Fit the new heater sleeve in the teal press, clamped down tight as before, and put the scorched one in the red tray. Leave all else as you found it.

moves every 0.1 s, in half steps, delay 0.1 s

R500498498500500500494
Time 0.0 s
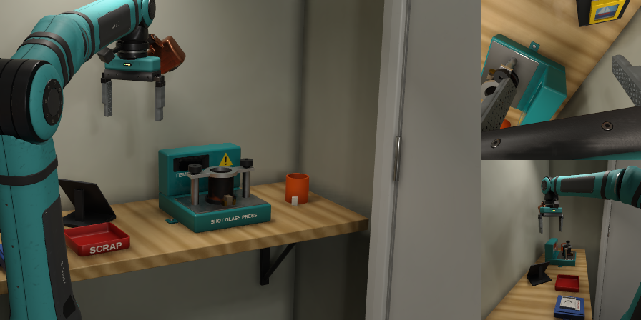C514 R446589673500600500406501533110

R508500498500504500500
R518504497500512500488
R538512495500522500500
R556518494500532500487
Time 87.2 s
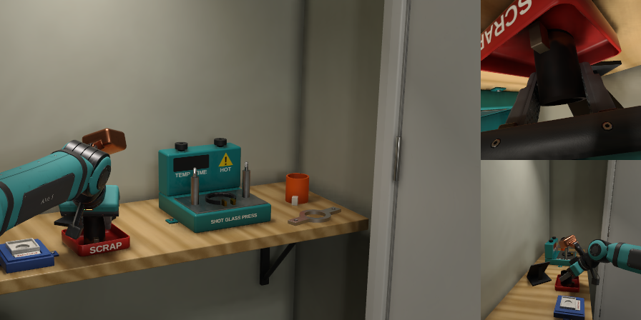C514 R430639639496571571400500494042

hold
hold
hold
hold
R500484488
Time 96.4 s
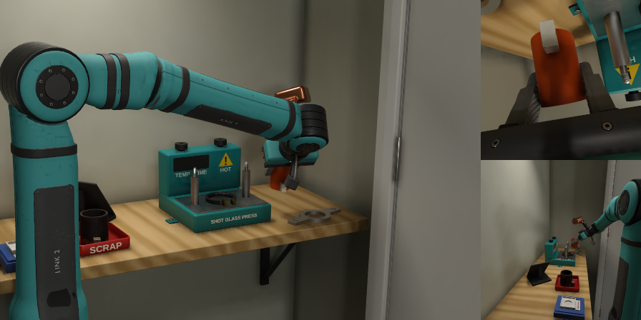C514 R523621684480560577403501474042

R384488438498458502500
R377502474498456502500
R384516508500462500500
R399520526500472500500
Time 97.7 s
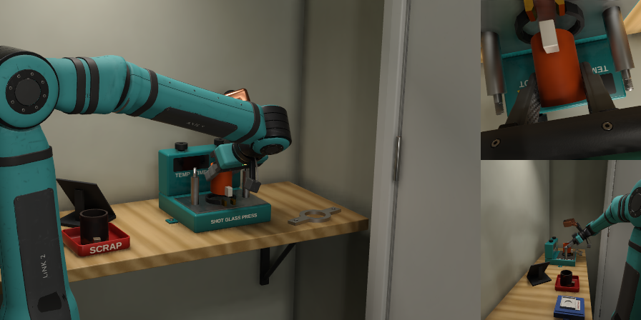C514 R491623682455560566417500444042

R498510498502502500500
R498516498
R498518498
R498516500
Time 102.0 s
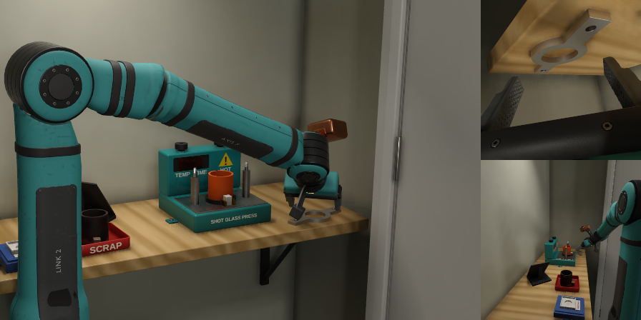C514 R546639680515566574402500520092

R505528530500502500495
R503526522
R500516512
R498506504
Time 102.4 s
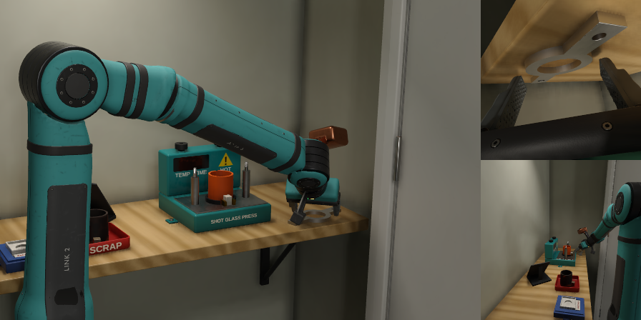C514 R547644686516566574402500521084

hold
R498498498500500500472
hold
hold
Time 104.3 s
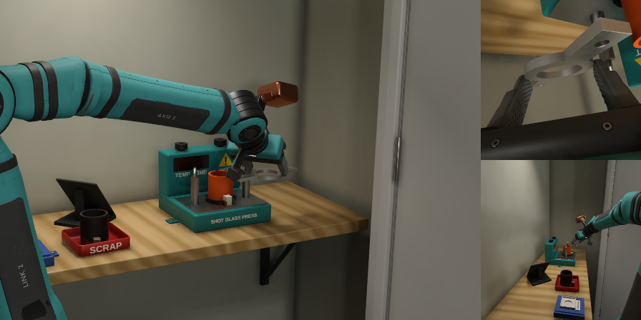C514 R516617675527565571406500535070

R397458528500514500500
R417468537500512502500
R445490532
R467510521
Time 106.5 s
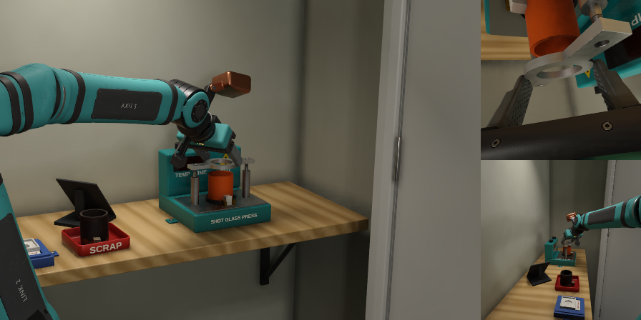C514 R494614680534566567411500545070

R498510498
R498510498
R500510498
R500510498
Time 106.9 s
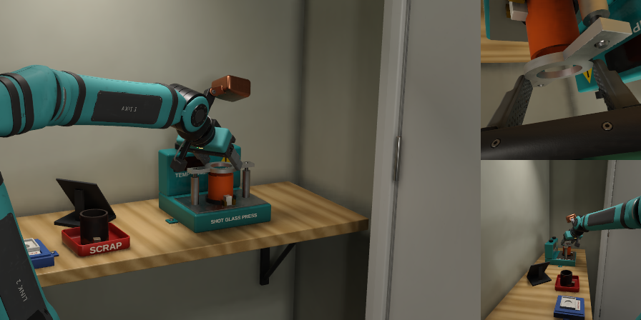C514 R494616680534566567411500545070

R500510498
R498508498
hold
hold
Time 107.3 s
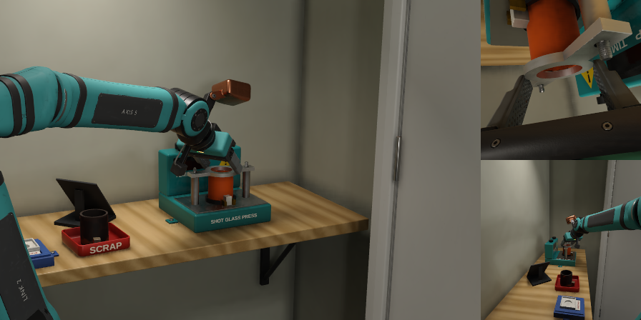C514 R494618680534566567411500545070

hold
R500498498500502500516
hold
hold
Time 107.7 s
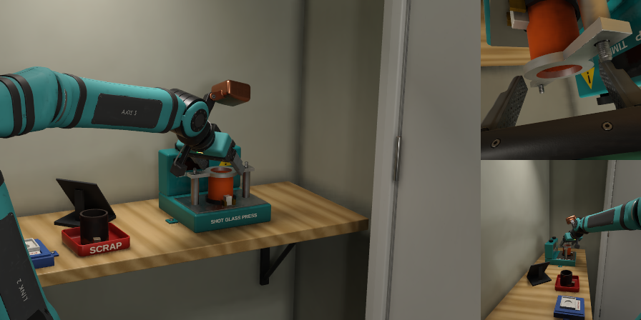C514 R494619680534566567411500545086

hold
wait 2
R496480496
R496460496
R494444500494504506500
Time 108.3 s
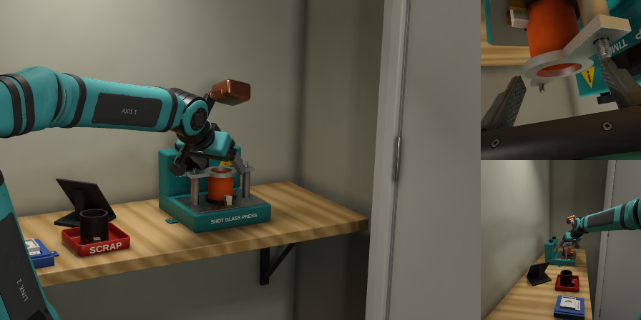C514 R494617680534566567411500546086

R496444508486510513500
R494456514477516519500
R491468518471518523500
R481476519469520525500
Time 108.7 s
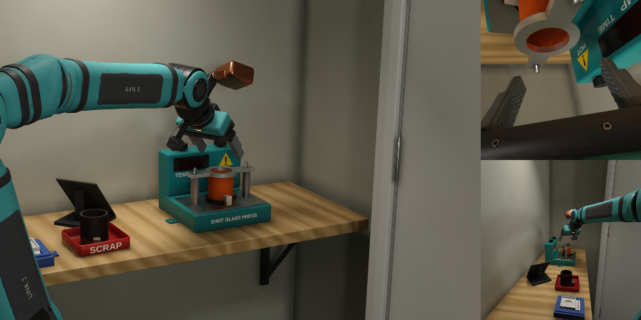C514 R493609682533574559414497551086

R469476523469522527500
R455476524469522527500
R443474526469522527500
R439478526467520527500
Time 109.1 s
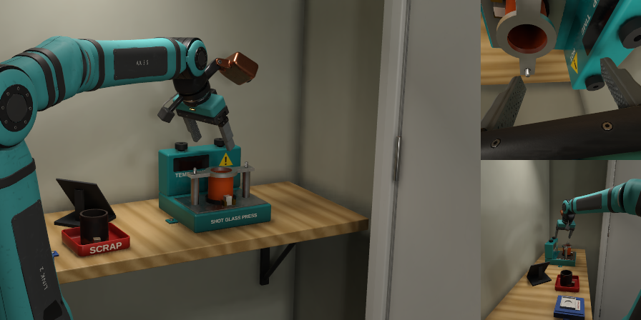C514 R488605686526588540422495563086

R437480528467522529500
R441486526467522529500
R445492524469522527476
R451498522469520527500
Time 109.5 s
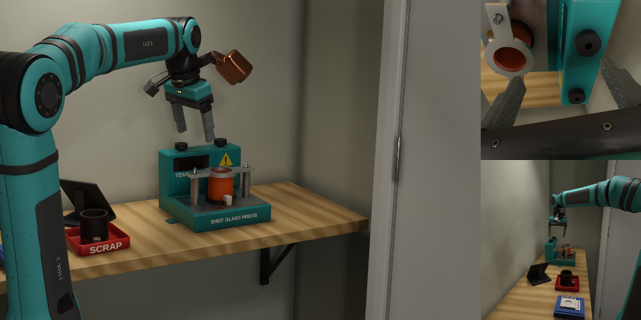C514 R478602691515597519432496573086

R457502518471518525470
R469504515477514521500
R478506509483510515500
hold
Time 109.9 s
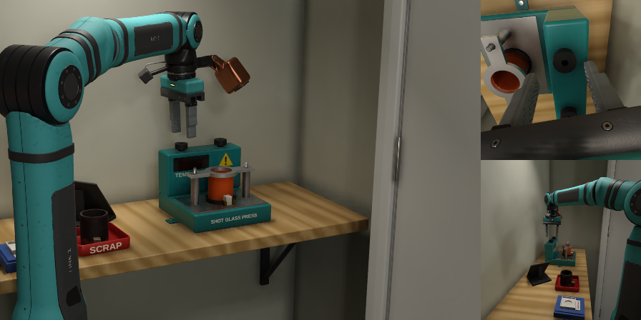C514 R471603694503600503441499580052

R494500502496502504500
R498498500
hold
hold
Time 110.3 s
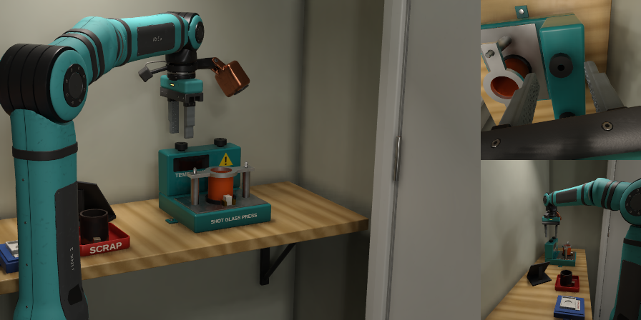C514 R470603695500600500442500581052

R500516498500500500497
R500532498500500500492
R500542500
R498540498
R498526498
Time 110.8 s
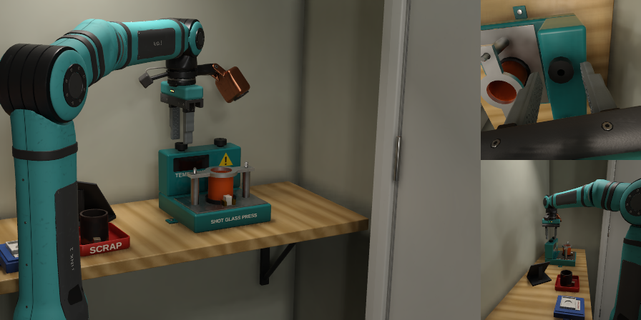C514 R470608695500600500442500581044

hold
R500502498
R500498498500500500473
hold
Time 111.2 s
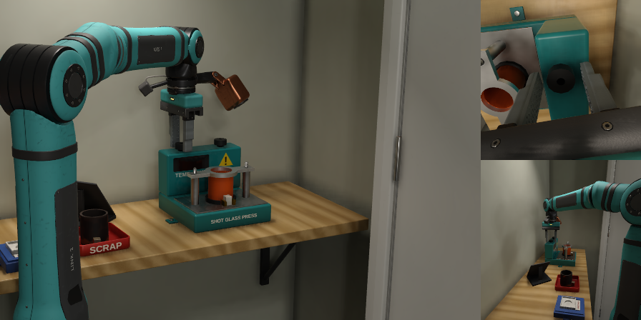C514 R470611695500600500442500581044

hold
hold
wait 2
R500490498500494500500
R500482498500486500500
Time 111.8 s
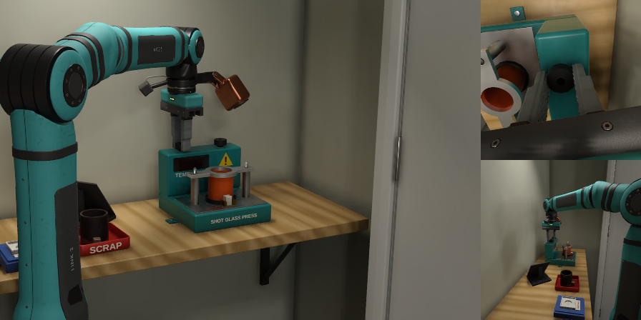C514 R470611695500600500442500581027

R502476492502474500500
R505474484502464500500
R509480472502458500500
R513490462500456500500
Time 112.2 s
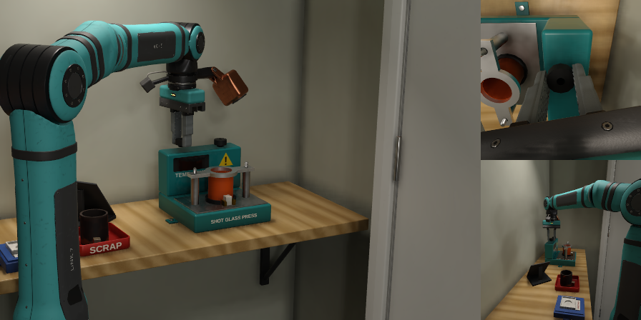C514 R470608694500600500432500573027

R516500455500454500500
R518504451500454500500
R518504449500454498500
R518506449500454498500
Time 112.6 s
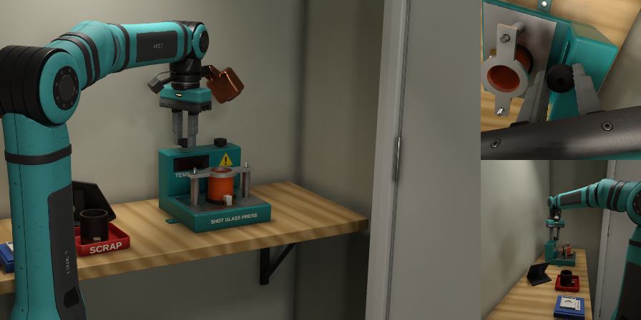C514 R473608687500600500415500552027

R518506449500454500500
R518504449500454500500
R518506449500454500500
R518508453500454500500
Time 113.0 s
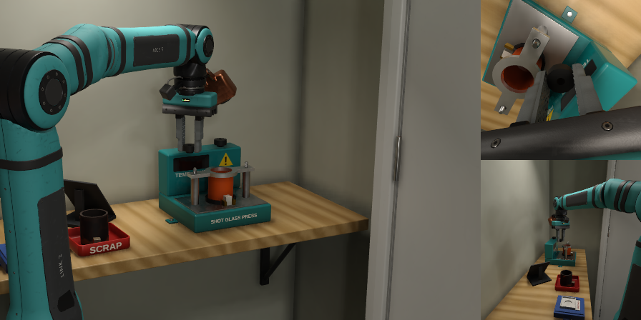C514 R476609679500600500404500527027

R513514460500456500500
R511520470500458500500
R505520482500466498500
R502518488500476498500
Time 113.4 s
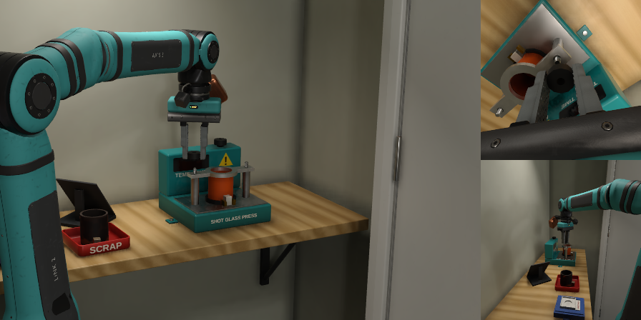C514 R479611672500600500400500500027

R500512494500486500500
R500504498
hold
hold
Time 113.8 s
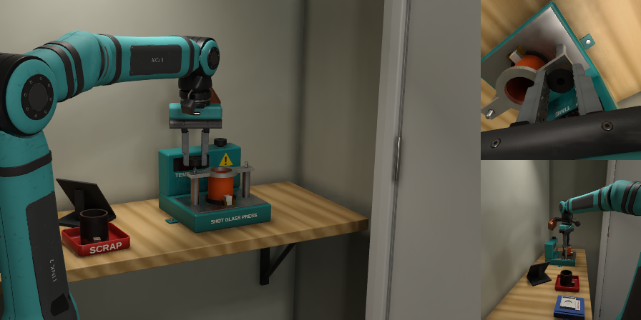C514 R479614671500600500401500489027

hold
R498500498
R498504498
R498508498
R500510498
R500510498
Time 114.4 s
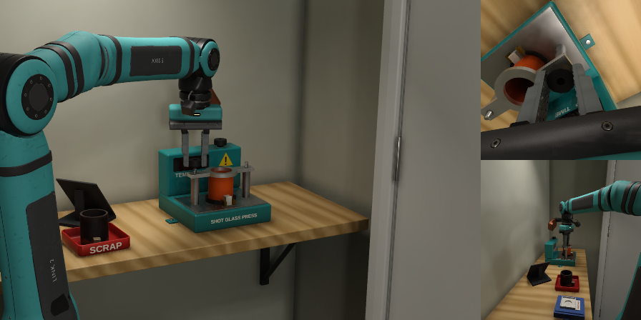C514 R479615671500600500401500489027

R500510498
hold
R498504498
hold
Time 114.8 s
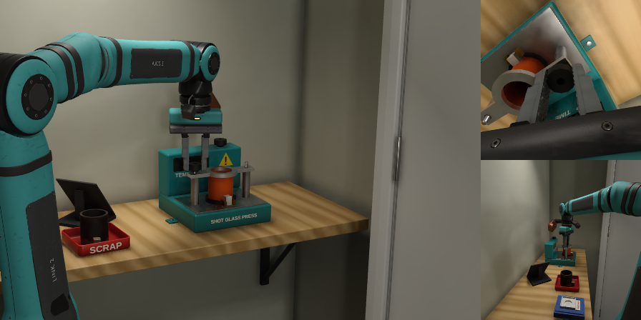C514 R479617671500600500401500489027

hold
R500500498500542500500
R500500498500586500500
R500500498500620500500
R500502498500630500500
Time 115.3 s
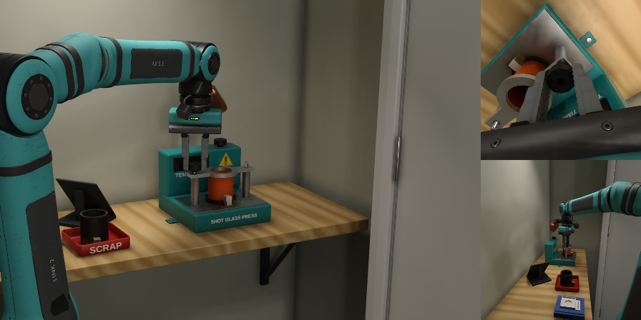C514 R479617671500600500400500509027

R500500498500632500500
R500500498500632500500
R500500498500632500500
R500500498500632502500
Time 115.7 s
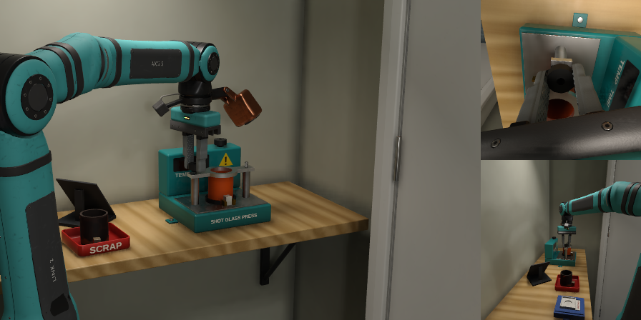C514 R479617671500600500435500576027

R500500498500632502500
R500500498500632502500
R500500498500632502500
R500502498500632502500
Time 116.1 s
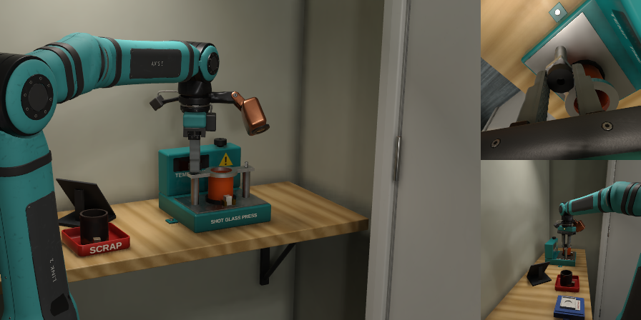C514 R479617671500600500507500600027

R500500498500632502500
R500500498500632500500
R500500498500632500500
R500500498500632500500
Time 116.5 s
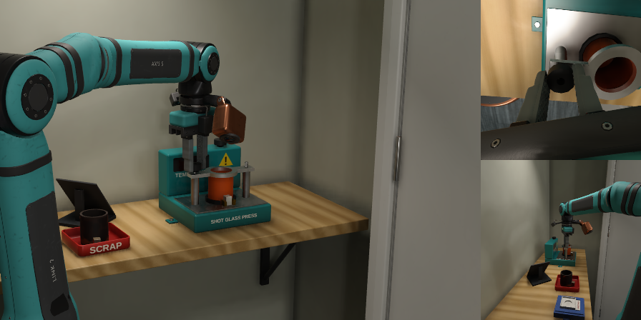C514 R479617671500600500575500566027

R500500498500632502500
R500500498500626502500
R500500498500590502500
hold
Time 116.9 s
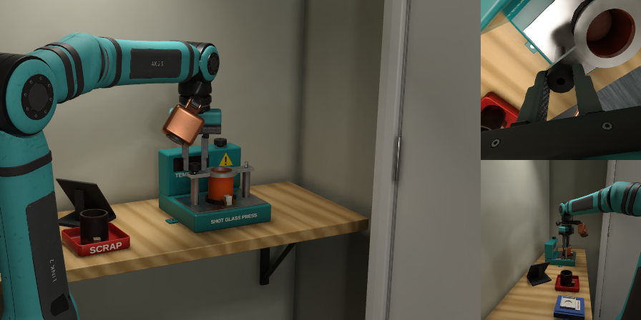C514 R479617671500600500600500494027

hold
hold
hold
R500500498500458500512
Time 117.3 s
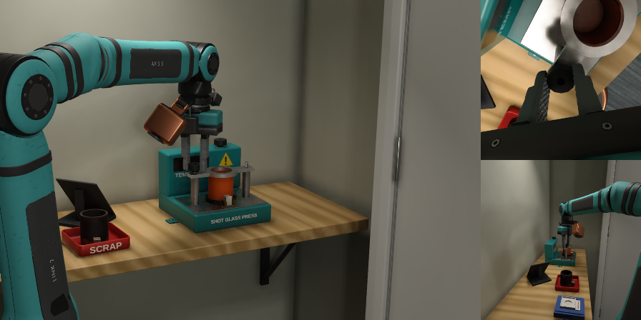C514 R479617671500600500597500474027

R500500498500414500500
R498500498500380500500
R498498498500370500500
R498498498500368500500
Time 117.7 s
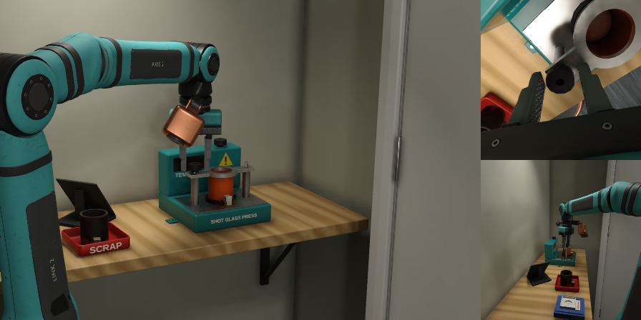C514 R479617671500600500599500513039

R500498500500368500500
R500498500500370500500
R498496498502370498500
R498496498502370498500
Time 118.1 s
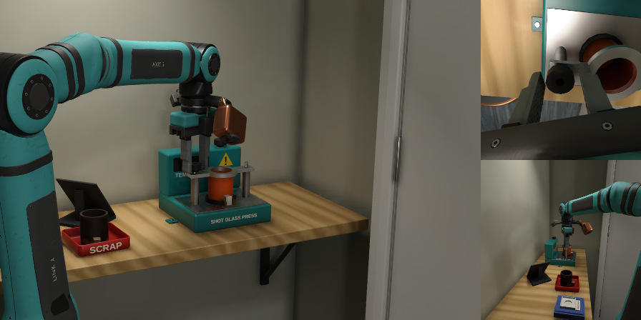C514 R479617671500600500561501579039

R498496496502368498500
R500498498500368500500
R500498498500368500500
R498498498502370500500
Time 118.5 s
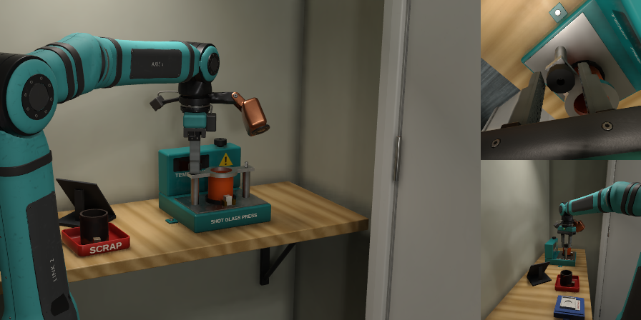C514 R479617671500600500487500599039

R498498498502370500500
R498498498502370500500
R500498498502368500500
R500498498502368500500
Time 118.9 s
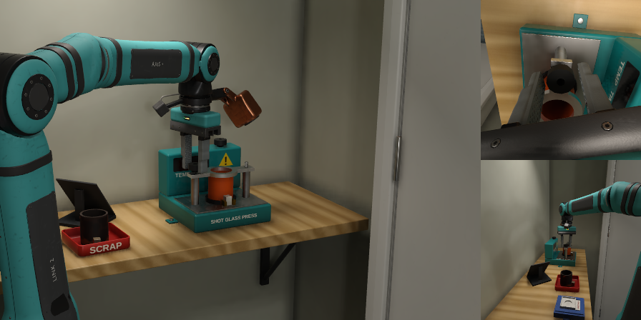C514 R479617671500600500421500561039

R500498498502368500500
R500498498500370498500
R498498498500370500500
R498498498500370500500
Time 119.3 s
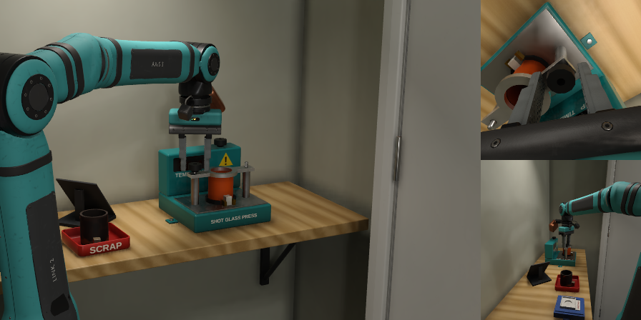C514 R479617671500600500401500487039

R500498498500368500500
R500498500502368500500
R500496500500368500500
R500496498500370500500
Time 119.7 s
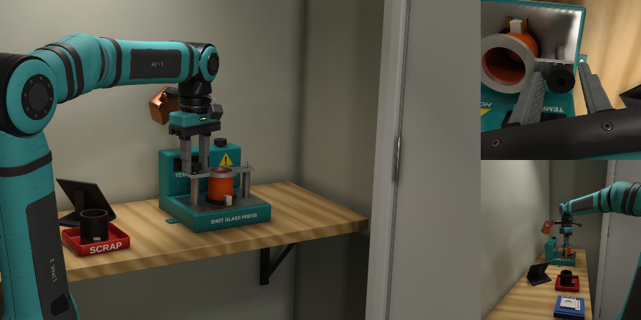C514 R479617671501600500439500421039

R500498498500370500500
R498498498500370500500
R498498498500376500494
R498498498500410500500
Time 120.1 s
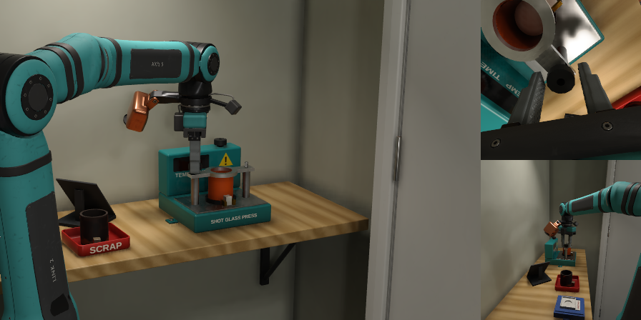C514 R479617671500600500512500401039

R500498498500460500484
R500498498498528500500
R500498498498582500500
R500498498500616500500
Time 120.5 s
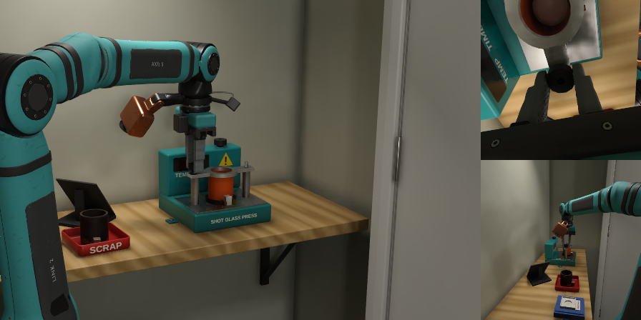C514 R479617671500600500544500410027

R500498498500630500500
R500498498500632500500
R500498498500632502500
R500498498500632502500
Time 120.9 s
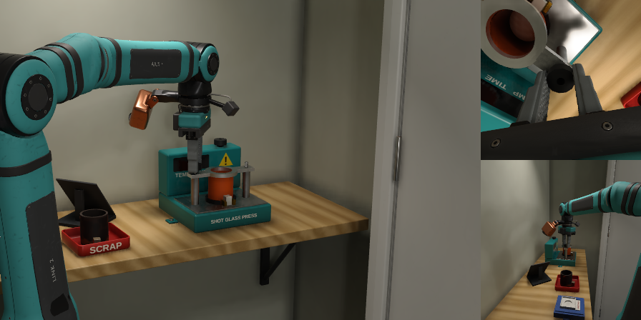C514 R479617671500600500473500404027

R500498498500632502500
R500498498500632502500
R500498498500632502500
R500498498500632502500
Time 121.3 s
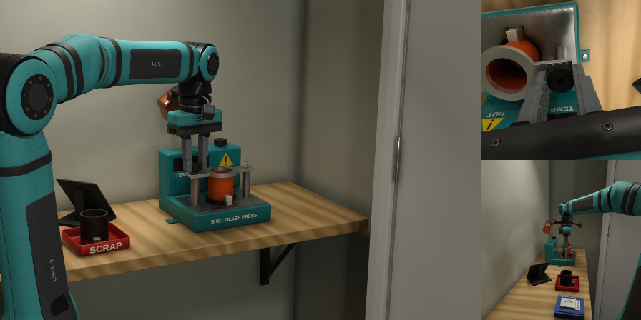C514 R479617671501600500413500451027

R500498498500632502500
R500498498500632502500
R500498498500630502500
R500498498500630502500
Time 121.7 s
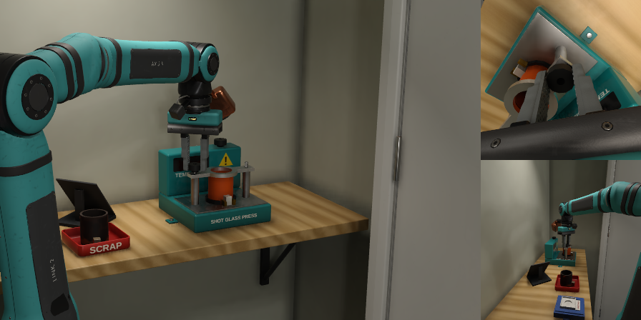C514 R479617671501600500404501527027

R498498498500632502500
R498498498502632500500
R498498498500632500500
R500498498500632500500
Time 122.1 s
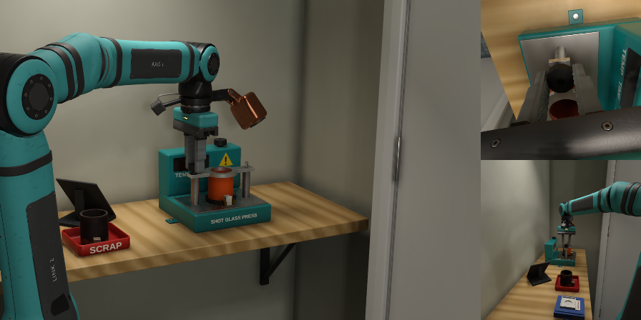C514 R479617671500600500451500587027

R500498498500632500500
R500498498500632500500
R500498498500632500500
R500498498500632500500
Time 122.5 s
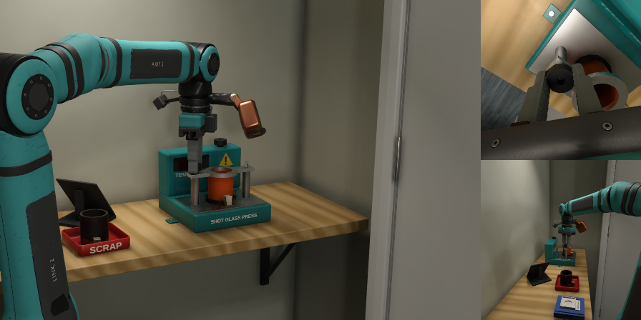C514 R479617671500600500527500596027

R498498500500632500500
R498498500500630500500
R500498500500630502500
R500498500500632502500
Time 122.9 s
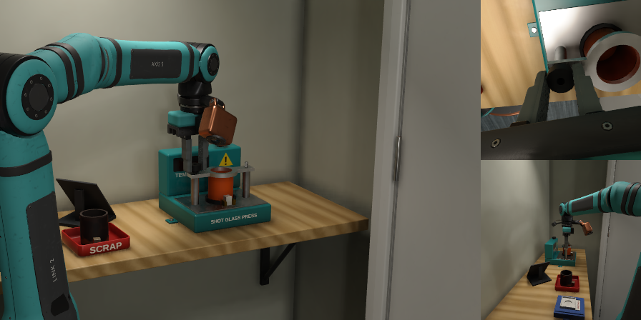C514 R479617671500600500587500549027

R500498500500624500500
R500498500500588500500
R500498500500546500500
hold
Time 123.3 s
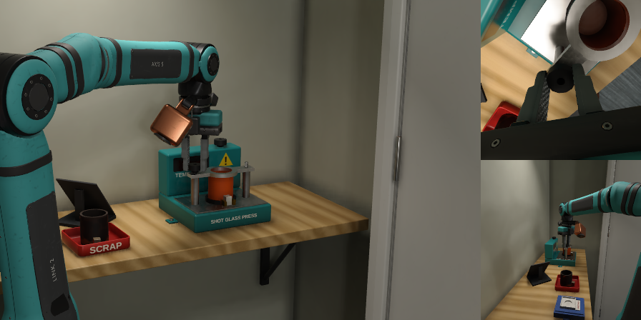C514 R479617671500600500598500480027

hold
hold
R500498498500500500500
hold
hold
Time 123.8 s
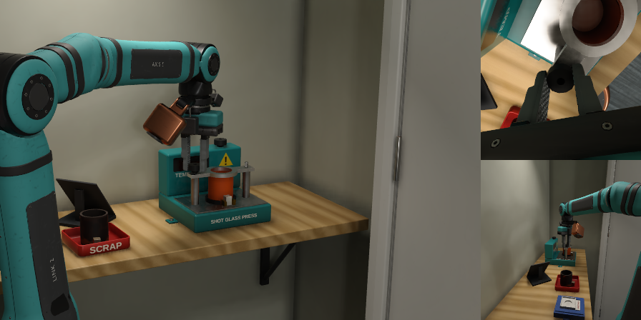C514 R479617671500600500596500472027

hold
R500498498500500500500
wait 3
R500498498500492498512
R500498498502456498500
R498498500502416498500
